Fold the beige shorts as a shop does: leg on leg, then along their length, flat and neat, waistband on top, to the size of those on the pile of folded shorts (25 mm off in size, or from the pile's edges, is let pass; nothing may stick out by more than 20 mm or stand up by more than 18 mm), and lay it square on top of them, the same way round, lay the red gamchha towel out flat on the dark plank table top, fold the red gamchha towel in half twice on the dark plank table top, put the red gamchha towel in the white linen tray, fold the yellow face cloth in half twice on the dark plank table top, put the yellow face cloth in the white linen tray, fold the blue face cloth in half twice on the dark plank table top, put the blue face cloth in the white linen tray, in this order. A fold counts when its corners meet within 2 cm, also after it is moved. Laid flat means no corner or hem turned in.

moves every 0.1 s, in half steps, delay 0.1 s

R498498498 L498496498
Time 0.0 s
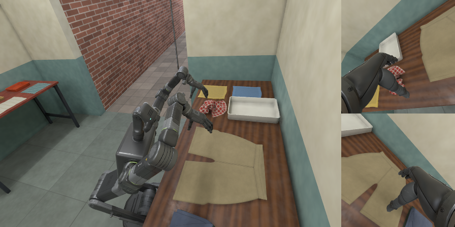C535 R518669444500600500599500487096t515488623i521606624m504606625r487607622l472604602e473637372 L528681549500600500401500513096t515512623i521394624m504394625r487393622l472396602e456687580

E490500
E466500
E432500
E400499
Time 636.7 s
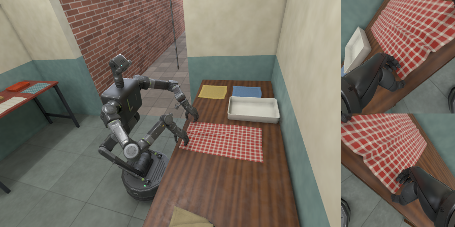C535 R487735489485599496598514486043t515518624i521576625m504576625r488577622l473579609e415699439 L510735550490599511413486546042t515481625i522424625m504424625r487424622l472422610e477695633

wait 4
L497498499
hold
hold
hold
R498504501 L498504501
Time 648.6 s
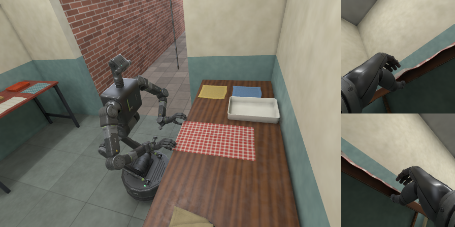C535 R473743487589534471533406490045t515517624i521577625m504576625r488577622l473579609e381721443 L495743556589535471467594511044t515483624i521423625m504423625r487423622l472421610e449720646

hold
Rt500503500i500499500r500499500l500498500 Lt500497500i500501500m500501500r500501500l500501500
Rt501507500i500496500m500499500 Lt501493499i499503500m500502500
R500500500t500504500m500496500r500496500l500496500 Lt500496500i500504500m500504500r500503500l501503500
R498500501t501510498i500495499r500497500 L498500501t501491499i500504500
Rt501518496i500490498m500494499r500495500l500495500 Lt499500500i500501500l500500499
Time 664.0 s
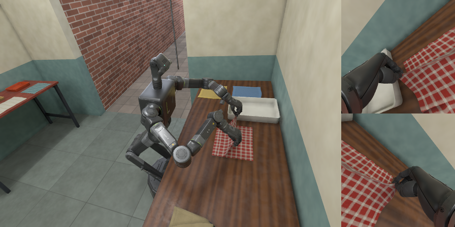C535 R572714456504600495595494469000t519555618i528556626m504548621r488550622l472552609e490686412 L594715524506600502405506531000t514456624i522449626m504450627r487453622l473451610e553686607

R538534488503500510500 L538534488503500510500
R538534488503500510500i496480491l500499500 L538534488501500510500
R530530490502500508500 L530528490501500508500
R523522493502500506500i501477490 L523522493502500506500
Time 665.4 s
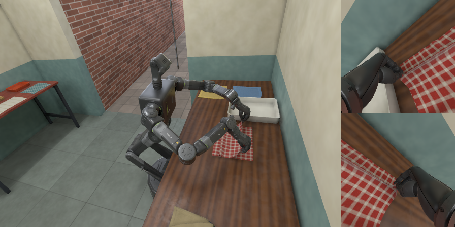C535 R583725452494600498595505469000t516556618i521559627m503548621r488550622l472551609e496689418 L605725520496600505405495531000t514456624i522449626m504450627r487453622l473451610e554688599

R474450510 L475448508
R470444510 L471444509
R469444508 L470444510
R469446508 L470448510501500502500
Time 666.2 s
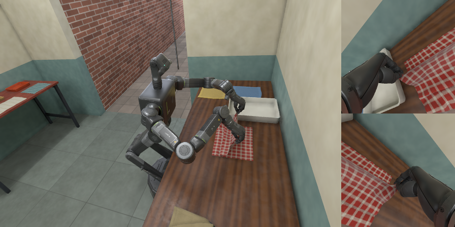C535 R573706455495600498595505469000t516555618i521559627m503548621r488550622l472551609e495682414 L595706524496600505405495531000t514456624i522449626m504450627r487453622l473451610e555681602

R464450512 L464452512
R464452512 L462452512
R462454512 L462454512
R461452515e499468492 L460452513e504472505
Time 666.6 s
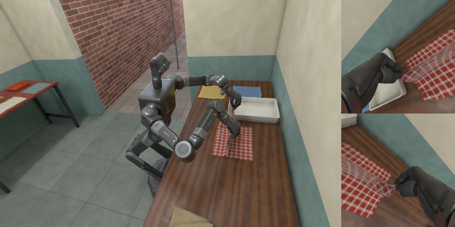C535 R566697458494600498595505469000t516555618i521559627m503548621r488550622l472551609e495678413 L588697526496600505405495531000t514456624i522449626m504450627r487453622l473451610e556677604

R459452515e496448487 L460450513501500502500e504452513
R458448513501500502500e490432482 L456448514e502436518
R456448512e486428483 L456450514e497428522
R454450515501500504500e483428487 L454450515501500502500e493428523
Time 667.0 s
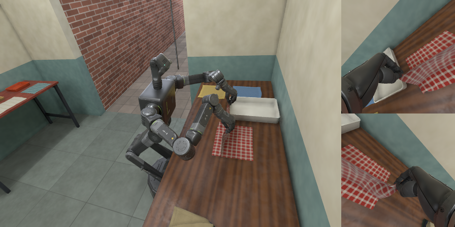C535 R558688460494600498595505469000t516556618i521559627m503548621r488550622l472551609e493669411 L580688528496600505405494531000t514455624i522449626m504450627r487453622l473451610e556669607

R452454515e480430490 L452454515501500504500e491428524
R452458515e480436490 L452458515e487436519
R452464515501500502500e479444492 L453464517501500504500e487444519
R452472515501500504500e479452494 L452472515e487454519
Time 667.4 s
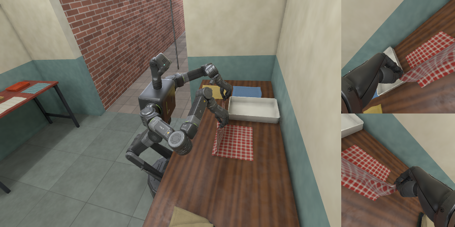C535 R549679463492600499595507469000t516556618i521559627m503549621r488550622l472551609e490655408 L571679531494600505405493531000t514455624i522449626m504450627r487453622l473451610e555655611

R452480515e479456494 L452480515501500504500e485460519
R452490515501500504500e477462495 L452490515e490474516
R452500515e477468495 L452498515501500504500e487478517
R452510515501500504500t503516491e481482493 L452510515e486476515
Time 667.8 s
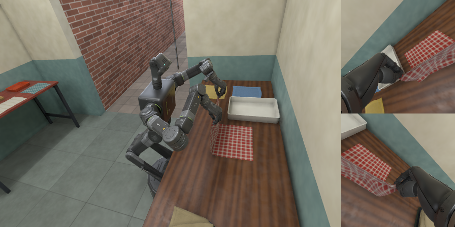C535 R540675466491600499595509469000t516556618i521559627m503549621r488550622l472551609e485646407 L562675534493600506405491531000t514455624i522449626m504450627r487453622l473451610e552647615

R454516515 L454516515501500504500
R452526515501500504500 L452526515501500504500
R452532515501500504500 L452532515501500504500
R452540515501500504500 L452540515501500504500
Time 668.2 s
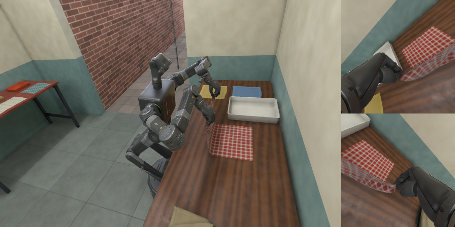C535 R531678469489599500595510469000t516556618i522559627m503549622r488550622l472551609e482645405 L553678537491599506405489530000t514455624i522449626m504450627r487453622l473451610e550644617

R452544515501500504500 L453544517501500504500
R460540513501500504500 L460542513501500504500
R470532510 L471532509501500504500
R483518505 L485518505
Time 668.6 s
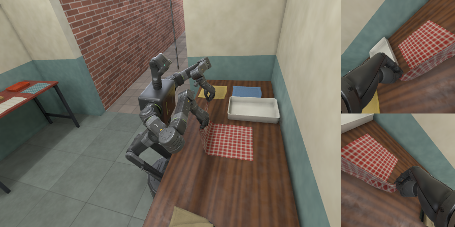C535 R522686472487599501594513469000t516556618i522559627m503549622r488550622l472551609e481648404 L544687540489599507406487530000t514455624i522449626m504450627r487453622l473451610e550647619

R494506502499500503500 L494506502
hold
L498498501
hold
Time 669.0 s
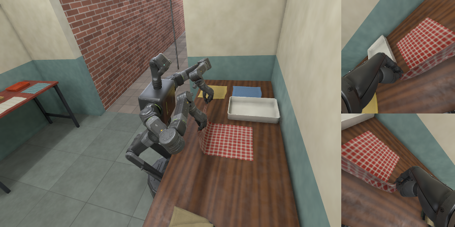C535 R520689472485599501594514469000t516556618i522559627m503549622r488550622l472551609e482649404 L542689541488599507406486530000t514455624i522449626m504450627r487453622l473451610e550648619

hold
hold
hold
hold
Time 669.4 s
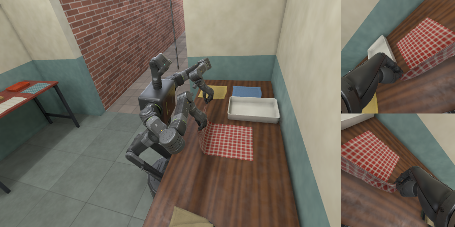C535 R520689472485599501594514469000t516556618i522559627m503549622r488550622l472551609e482649404 L542689541488599507406486530000t514455624i522449626m504450627r487453622l473451610e550648619

hold
hold
R506492498 L506490498
R513486496499500498500 L513482496499500498500
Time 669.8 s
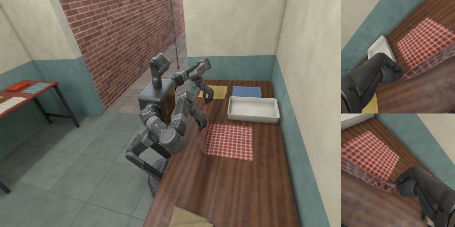C535 R520689472485599501594514469000t516556618i522559627m503549622r488550622l472551609e482649404 L542689541488599507406486530000t514455624i522449626m504450627r487453622l473451610e550648619

R523478493 L523472493
R530474490501498496500 L530466490499500496500
R532476490501498496500 L534466489
R534480489499500496500 L534472489499502496500
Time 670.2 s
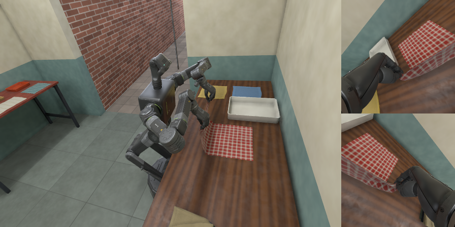C535 R524686471487599500594513469000t516556618i522559627m503549622r488550622l472551609e482648405 L546685539489599507406487530000t514455624i522449626m504450627r487453622l473451610e550647618

R534486489499500496500 L532482490
R535492491 L532490490499500496500e500494494
R532498490499500498500 L534496489
R532502490499500498500 L532500490
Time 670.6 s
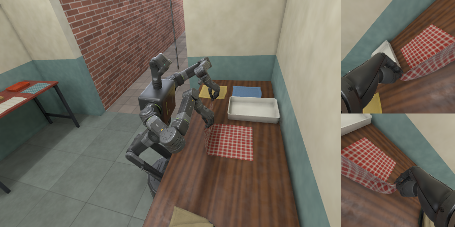C535 R532683469489599500595511470000t516556618i522559627m503549622r488550622l472551609e482648405 L553681537491599507406489531000t514455624i522449626m504450627r487453622l473451610e550646618

R530506490499500496500 L532504490499500498500
R530510490 L530508490499500496500
R532512490e502504499 L532512490
R530516490499500498500 L530516490
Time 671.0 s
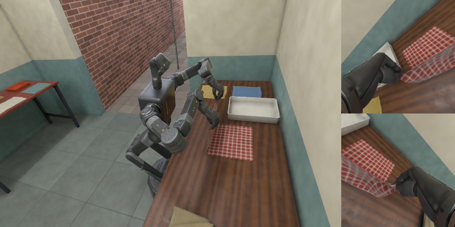C535 R538684467490600500595509470000t516556618i522559627m503549622r488550622l472551609e484650405 L560682535492600506405491531000t514455624i522449626m504450627r487453622l473451610e551647616

R530520490 L530518490499500498500
R530526488499500498500 L530524490
R530530488 L530528490499500498500
R530532490 L530534490499500498500
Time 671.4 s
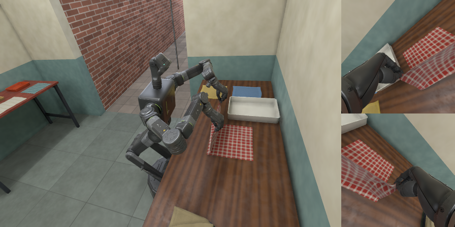C535 R545689465491600500595509470000t516556618i522559627m503549622r488550622l472551609e485652405 L567686533493600506405492531000t514455624i522449626m504450627r487453622l473451610e552650615

R530538490499500498500 L531538492
R529542491 L529542491499500498500
R529548491499500498500 L529548491
R529548491 L529552491
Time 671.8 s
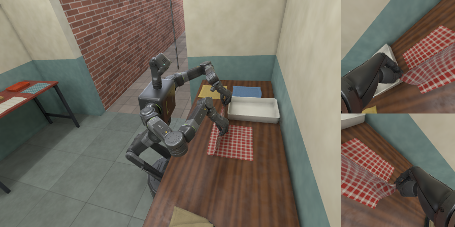C535 R551696462492600499595508470000t516556618i522559627m503549622r488550622l472551609e486656406 L573694530494600506405492531000t514455624i522449626m504450627r487453622l473451610e553654614

R525544492 L525546492
R517532495 L517534495
R508518498 L508520498
hold
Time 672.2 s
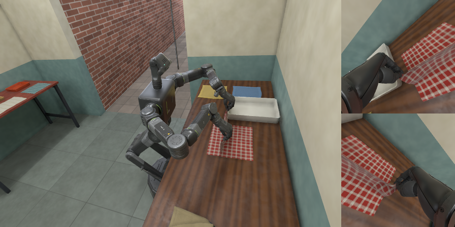C535 R557705461492600499595507470000t516556618i522559627m503549622r488550622l472551609e487661406 L579703529494600506405492531000t514455624i522449626m504450627r487453622l473451610e554659613

hold
hold
hold
hold
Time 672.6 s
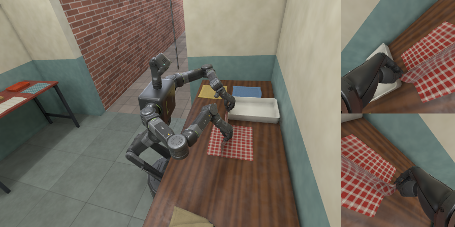C535 R557706461492600499595507470000t516556618i522559627m503549622r488550622l472551609e487661406 L579704529494600506405493531000t514455624i522449626m504450627r487453622l473451610e554660613

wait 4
R504496499 L502496499e501492502
R510496497e502494499 L508496498
R515494495 L515494495
R518492492 L519494494
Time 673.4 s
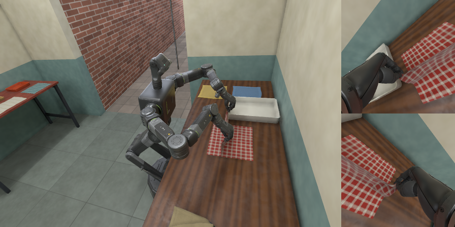C535 R558706460492600499595507470000t516556618i522559627m503549622r488550622l472551609e488661406 L580704528494600506405493531000t514455624i522449626m504450627r487453622l473451610e554659613

R521492493 L521494493
R523492493499502498500 L521496493499500498500
R521492493 L523494493
R521492493 L521494493
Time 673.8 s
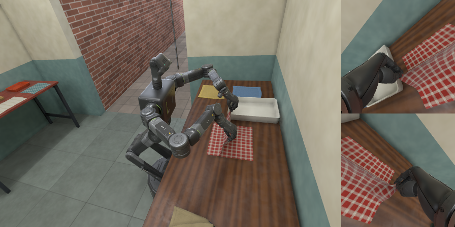C535 R563705459492600499595507469000t516556618i522559627m503549622r488550622l472551609e489660407 L585703527495600506405493531000t514455624i522449626m504450627r487453622l473451610e555659611

R517494495 L517494495
R511494496 L511496496
R506496498
L502498499
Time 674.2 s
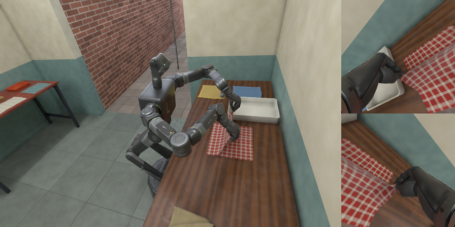C535 R566704458493600499595507469000t516556618i522559627m503549622r488550622l472551609e491660408 L588703526495600506405493531000t514455624i522449626m504450627r487453622l473451610e555659609

hold
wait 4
R494492500 L495492504
R490486501 L489484506
R487480504 L485476505
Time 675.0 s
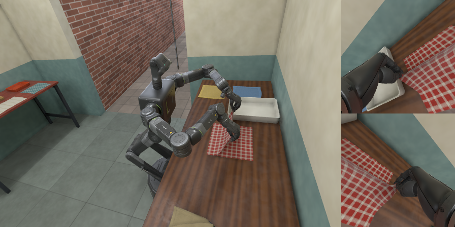C535 R566704457493600499595507469000t516556618i522559627m503549622r488550622l472551609e491660408 L588703526495600506405493531000t514455624i522449626m504450627r487453622l473451610e555659609

R485476505498500501500 L485472505
R485472505 L487470504
R489470504 L489468506
R492472502 L492470502501500502500
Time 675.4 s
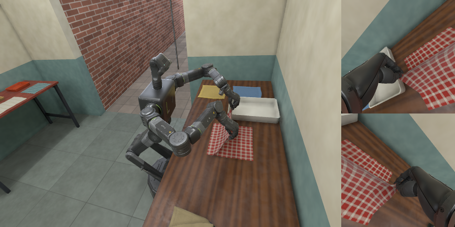C535 R564700458493600498595506469000t516556618i522559627m503549622r488550622l472551609e490658408 L586698526495600505405494531000t514455624i522449626m504450627r487453622l473451610e555657610

R494470502 L494470502
R496470501 L496470501
R498470501e501482502 L498468501
R502470499e501482504 L502470499e501482496
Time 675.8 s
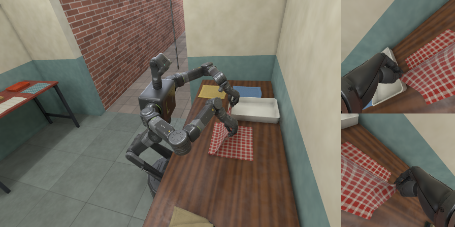C535 R563694458493600498595507469000t516556618i522559627m503549622r488550622l472551609e490656408 L585692527494600506405493531000t514455624i522449626m504450627r487453622l473451610e555654610

R506472498e504484505 L506470498e499482498
R508476498 L508476498
R506482498 L506482498
R502488499 L504490499
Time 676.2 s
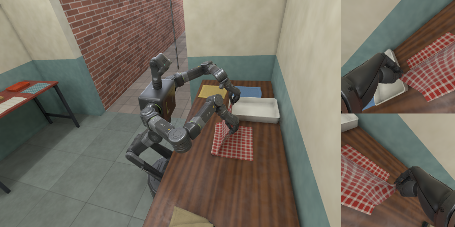C535 R564689458492600498595507469000t516556618i522559627m503549622r488550622l472551609e491653409 L586687526494600506405493531000t514455624i522449626m504450627r487453622l473451610e555651609

L500494500
hold
hold
hold
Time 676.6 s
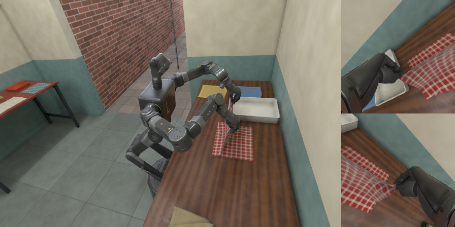C535 R565688458492600498595507469000t516556618i522559627m503549622r488550622l472551609e491652409 L587686526494600506405493531000t514455624i522449626m504450627r487453622l473451610e555651609

hold
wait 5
R490490503 L489490504
R481482506 L479482507
R470472510 L468472510
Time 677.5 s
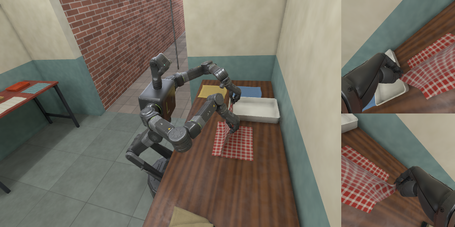C535 R564688458492600498595507469000t516556618i522559627m503549622r488550622l472551609e491652409 L586686526494600506405493531000t514455624i522449626m504450627r487453622l473451610e555651609

R460468513500498500500 L460468513
R456468514501498502500 L457470516
R454470515 L456472514
R454476515501500502500 L456476514
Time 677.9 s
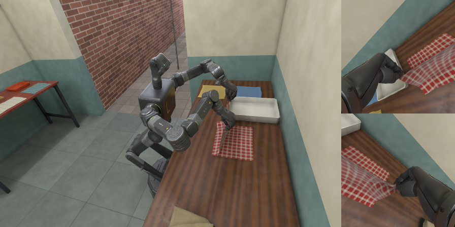C535 R558682460493600498595507470000t516556618i522559627m503549622r488550622l472551609e489650408 L579680529494600505405493531000t514455624i522449626m504450627r487453622l473451610e554648611

R456480514 L456482514501500502500
R456484514501500502500 L456486514
R456488514e496496499 L454488515e492486513
R456492514501500504500e487488492 L454492515501500502500
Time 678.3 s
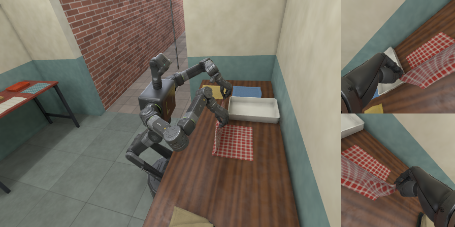C535 R549678463492600499595507470000t516556618i522559627m503549622r488550622l472551609e486648407 L571677531494600505405493531000t514455624i522449626m504450627r487453622l473451610e552646613

R454496515 L452496515
R450502516 L450502516501500504500
R447512517501500504500 L447512519
R445518518502500506500 L445520520502500506500
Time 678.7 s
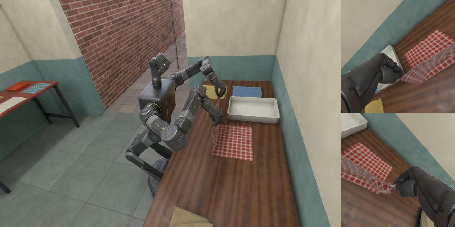C535 R540678466490600499595509470000t516556618i522559627m503549622r488550622l472551609e484646406 L562676534493600506405492531000t514455624i522449626m504450627r487453622l473451610e551644616

R445524518502500506500 L445524518502500506500
R449526516502500506500 L450524516502500506500
R454524515 L454522515
R466516511501500504500 L468516510501500504500
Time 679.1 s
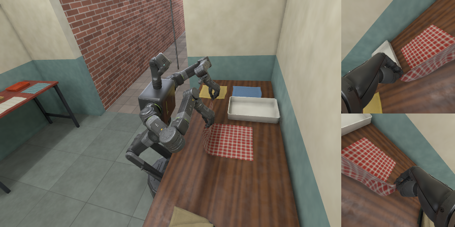C535 R530683469487599501595512470000t516556618i522559627m503549622r488550622l472551609e482647405 L552681538490599507405488531000t514455624i522449626m504450627r487453622l473451610e550645618

R479510507 L479510507
R496498501 L496498501
R511488496 L511488496500500500500
R529474491499500498500 L527476491499500498500
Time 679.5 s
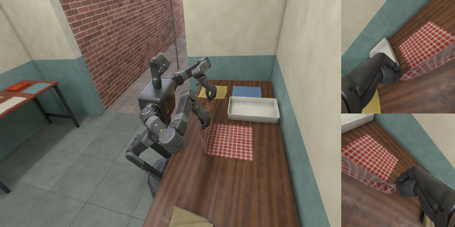C535 R525685471486599501594514470000t516556618i522559627m503549622r488550622l472551609e481648404 L547683539488599507406487530000t514455624i522449626m504450627r487453622l473451610e550646618

R538466488499500496500 L538468488499500496500
R538466488498500494500e504486507 L538468488499500496500
R532472490e504486507 L532472490499500496500
R519484494e503494503 L517482495
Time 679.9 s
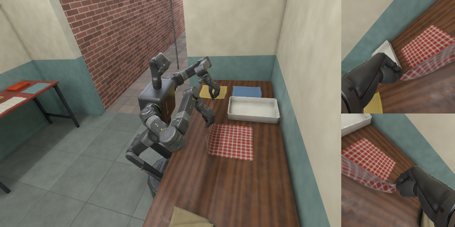C535 R532680468488599501595512470000t516556618i522559627m503549622r488550622l472551609e482646405 L554678537490599507405488530000t514455624i522449626m504450627r487453622l473451610e550645617

Re501494504 L506492498
hold
L498498501
hold
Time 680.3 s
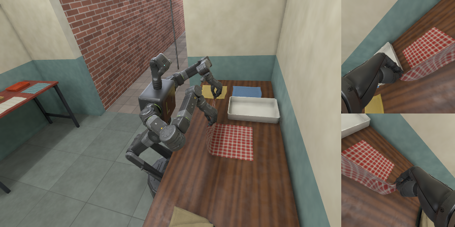C535 R535678468488599500595511470000t516556618i522559627m503549622r488550622l472551609e483645406 L557676536491599506405489530000t514455624i522449626m504450627r487453622l473451610e551645616

hold
hold
hold
hold
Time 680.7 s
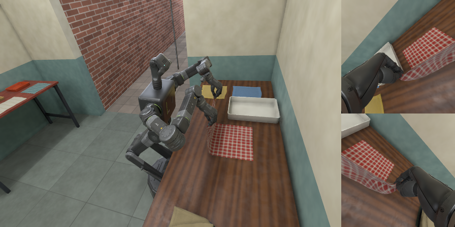C535 R535678468489599500595511470000t516556618i522559627m503549622r488550622l472551609e482645406 L557676536491599506405489530000t514455624i522449626m504450627r487453622l473451610e550644616

hold
hold
hold
hold
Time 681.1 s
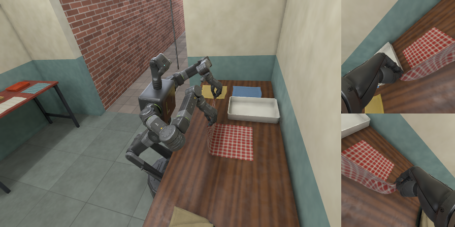C535 R535678468489599500595511470000t516556618i522559627m503549622r488550622l472551609e482645406 L557676536491599506405489530000t514455624i522449626m504450627r487453622l473451610e550644616

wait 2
R504500499 L504500499
R510502497 L510500497
R517504495 L517502495
R523504493497500499500 L523504493
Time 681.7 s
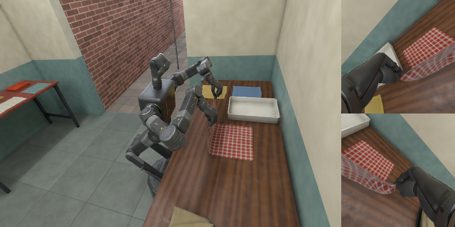C535 R536678467489599500595511470000t516556618i522559627m503549622r488550622l472551609e483645406 L558677536491599506405490530000t514455624i522449626m504450627r487453622l473451610e551645616

R525504492 L527506491
R525504492 L527504491e501498497
R525504492 L527504491e503500495
R525504492 L525502492499500498500
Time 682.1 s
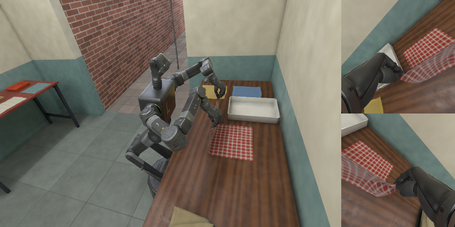C535 R541680466489599499595510470000t516556618i522559627m503549622r488550622l472551609e484647406 L563678534491599507405489530000t514455624i522449626m504450627r487453622l473451610e551646615

R519504494 L519504494
R515502495 L515502495
hold
hold
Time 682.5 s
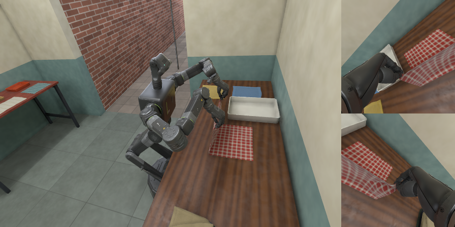C535 R545681464489599499595510470000t516556618i522559627m503549622r488550622l472551609e485647407 L567679532491599506405490530000t514455624i522449626m504450627r487453622l473451610e552646614

R498496501
hold
hold
hold
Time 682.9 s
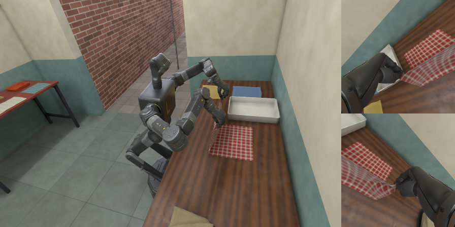C535 R546681464489599499595510470000t516556618i522559627m503549622r488550622l472551609e485648407 L568679532491599506405490530000t514455624i522449626m504450627r487453622l473451610e552646614

hold
hold
hold
hold
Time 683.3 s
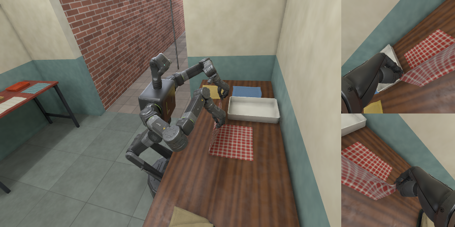C535 R546681464489599499595510470000t516556618i522559627m503549622r488550622l472551609e485648407 L568679532491599506405490530000t514455624i522449626m504450627r487453622l473451610e552646614

hold
R502502499 L502500499
R508506498 L508506498
R513512496 L515512495
R519516494 L520516496
R521518493 L522518495
